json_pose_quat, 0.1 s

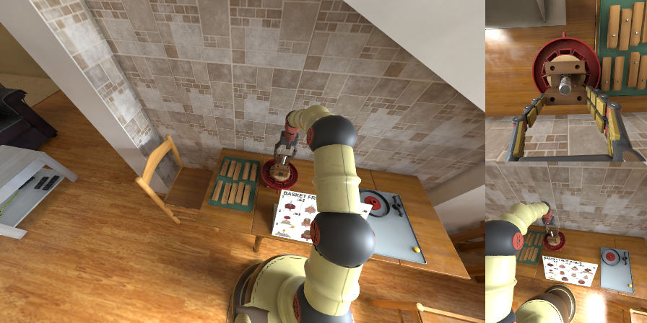R 734 6 953, -1 -1 -100, 10 99 -1, 87. Base. Camera 56 199 1749, 61 6 -79, 9 -100 0
{"arm": {"position": [0.734, 0.006, 0.953], "rotation": [0.003, -0.051, -0.999, 0.004], "gripper": 0.087}, "base": [0.000, 0.000, 0.000]}

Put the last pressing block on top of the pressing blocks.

{"arm": {"position": [0.729, 0.006, 0.952], "gripper": 0.077}}
